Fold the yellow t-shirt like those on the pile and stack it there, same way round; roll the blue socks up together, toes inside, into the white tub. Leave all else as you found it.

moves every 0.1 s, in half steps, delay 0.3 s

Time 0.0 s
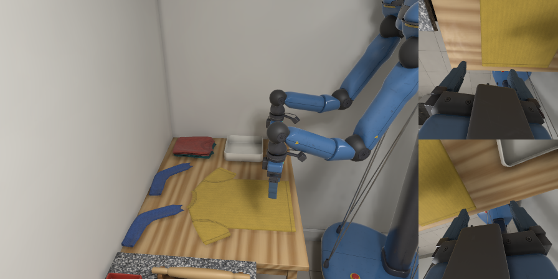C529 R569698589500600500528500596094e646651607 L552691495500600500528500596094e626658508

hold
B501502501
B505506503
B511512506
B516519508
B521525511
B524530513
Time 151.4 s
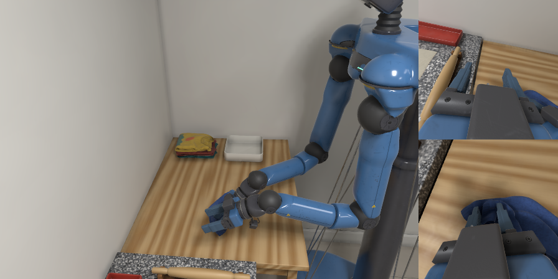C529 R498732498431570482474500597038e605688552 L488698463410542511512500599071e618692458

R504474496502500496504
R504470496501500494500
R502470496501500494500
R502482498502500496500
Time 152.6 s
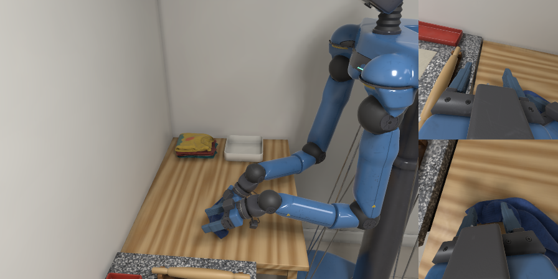C529 R499725495440578482473501596056e601687548 L488698463410542511512500599071e618692458

R502498496505498471500
R502500496504498469504
R504500496504496469500
R504498496505496471500
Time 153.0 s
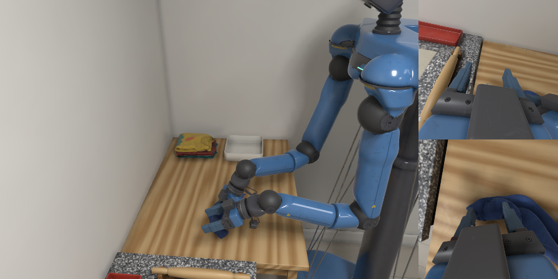C529 R499726494457589484471504596062e593683544 L488698463410542511512500599071e618692458

R504496496503496473500
R504498496503498475504
R502498496503498477500
R502498498502498484500
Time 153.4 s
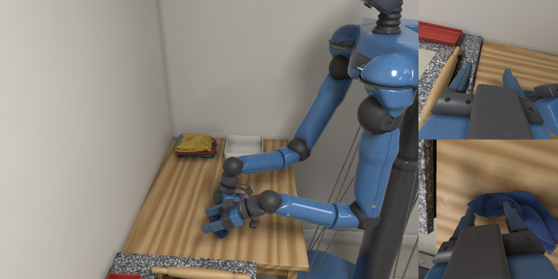C529 R500726493479597486470507595066e582676540 L488698463410542511512500599071e618692458

R502498500501498492500
hold
R500498500
hold
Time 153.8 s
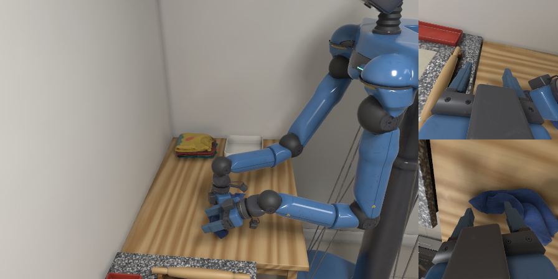C529 R500726492495599488470510595070e574670537 L488698463410542511512500599071e618692458

R500500498502502500507 L502498498
R501504494506508501500 L507492493495500505500
R501508490510514503514 L512484484489500509500
R500510486510518503500 L514478480487502510500
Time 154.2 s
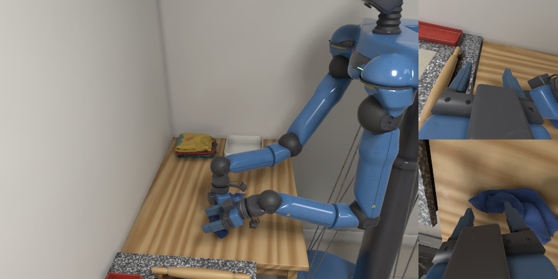C529 R500725492496599488470511595070e573669537 L488698463410542511512500599071e618692458

R502510486510518503514 L516478482485502510500
R503508488512516503500 L516480482485500512500
R501510488512516503500 L514480482487500512500
R499514492 L514480482487502510500
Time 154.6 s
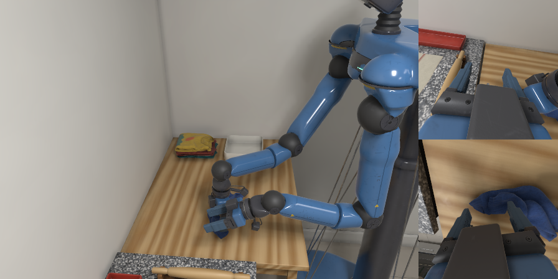C529 R500727490494600495479504598084e573667533 L490695460408538509513507599071e622691458

R502516498 L514478480485502512500
R502518500500500500500 L516478482487500512500
R500518500 L516478484487500510500
R500518500 L514478482487500510500
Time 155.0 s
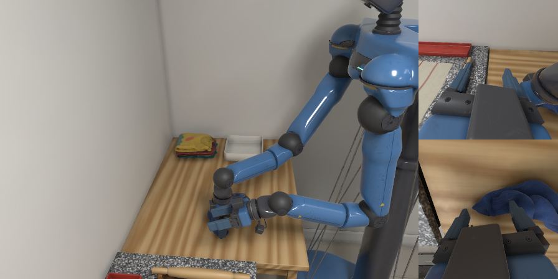C529 R501730487492600503489496599090e572664529 L493691456405531506512519597071e626691459

R500516500500500500496 L514482482485502510500
R500510500 L509488489479504509500
R500502500500500500487 L505494495474504505500
R500500498 L504498500472504501500
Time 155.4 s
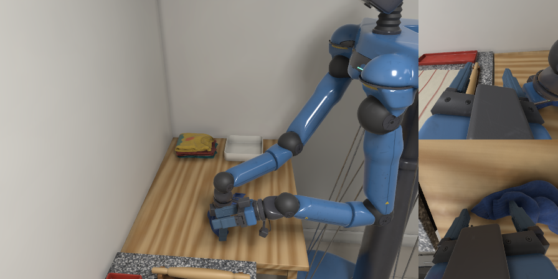C529 R501734488492600503489496599090e571664529 L496686452403523504511530595071e631690460

R501502494500500500479 L502496500470504502500
R501500492 L502496500470504502500
R501500492502500500472 L502498500470504502500
R501502492 L502498500470504502500
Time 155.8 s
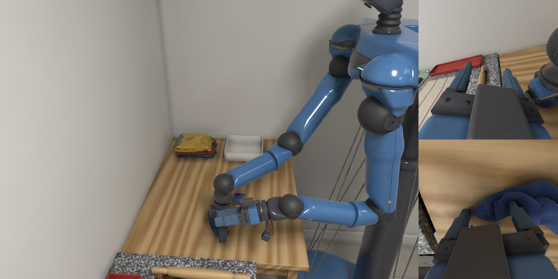C529 R501735487493600503489496599090e571663528 L498684450402520503512547587071e633690461

R501500492502500502491 L504498500472504501500
R500500498 L504496500472504503500
R500502504502500500491 L502496500470504504500
R499502508 L502498500470504502500
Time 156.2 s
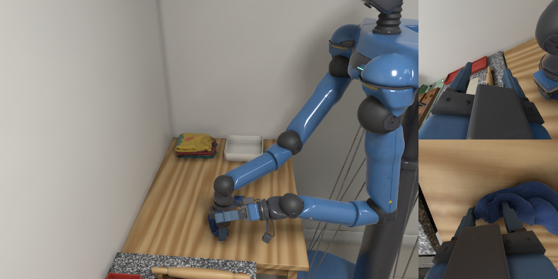C529 R501735486493600505489495599060e570661527 L498684450402519501514567573071e633689461

R499500510502500500491 L502498500472506501500
R499500510 L502496500472506501500
R499502508502502500492 L504496500470504504500
R499500510504502502500 L504496500470504504500
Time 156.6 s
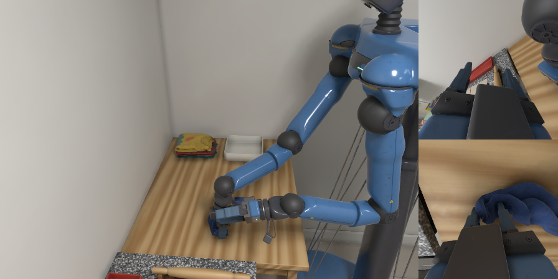C529 R501735486492600506489493599042e570661526 L499683450402518500515582556071e634689461

R499500510504500502491 L502498500472504501500
R499502508 L502496500472504501500
R499502508502500500492 L502496500470504504500
R499502510 L504498500470504504500
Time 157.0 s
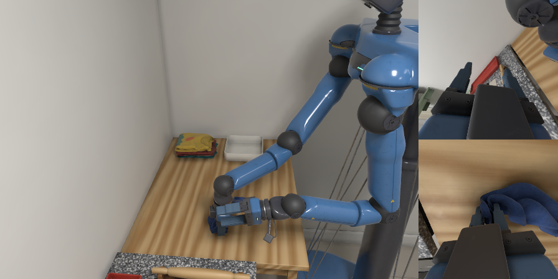C529 R501735488492599509490491599026e570662527 L500682450401516500515592535071e635689461

R499502508502500500495 L504498500472506503500
R499502506502500500495 L502496500472506503500
R498502504 L502496500470504504500
R500502504 L502496500470504502500
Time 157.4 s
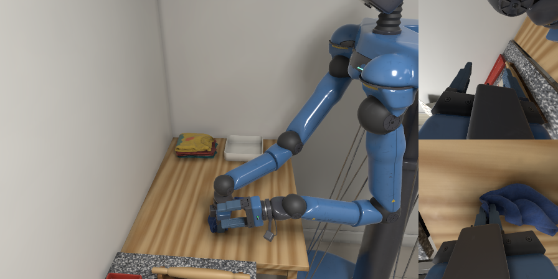C529 R500735490492599510490489599010e570662528 L500682450401514500514598513071e636689461

L502496502472504501500
L500498502484502502500
L500500500
hold
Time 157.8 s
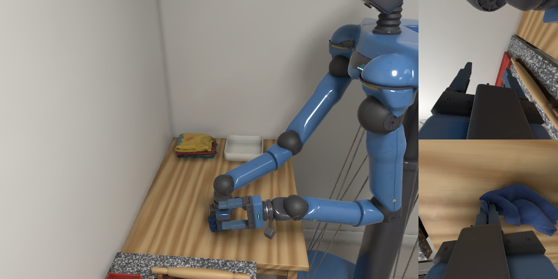C529 R500735491492599511490488599008e570662528 L501681450401512501512599490071e637689462

hold
R499486508496500500500 L504500502496502500500
R500468516490500499500 L506500503492502501500
R500460518486502500500 L507500507492500499500
